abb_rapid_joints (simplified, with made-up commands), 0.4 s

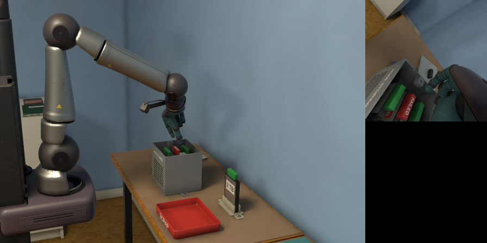R joints 1 5 -9 112 46 63 -128, 444 56 1014, 30 0 -96, 0 100 0, 36, tips 15 12 124, 15 81 125, 7 44 74, -10 40 66, -22 39 59. Torso joints 611. Camera -39 -1246 1493, 35 89 -29, 93 -36 1
MoveAbsJ [1.5,4.9,-8.8,112.0,46.3,63.1,-128.0], v10, fine, tool0;
g_MoveTo 35.9;
Set_thumb [15.0,11.7,124.3];
Set_index [15.1,81.4,125.2];
Set_middle [6.6,43.7,74.2];
Set_ring [-9.6,39.7,65.7];
Set_little [-21.6,39.3,59.4];
Set_torso [610.7];

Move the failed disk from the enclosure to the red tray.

MoveAbsJ [2.0,8.3,-8.4,115.3,49.5,58.8,-133.9], v100, fine, tool0;
Set_thumb [15.1,11.4,124.2];
Set_index [15.1,81.5,125.2];
Set_middle [6.6,43.7,74.3];
Set_ring [-9.6,39.8,66.2];
Set_little [-21.4,39.4,59.7];
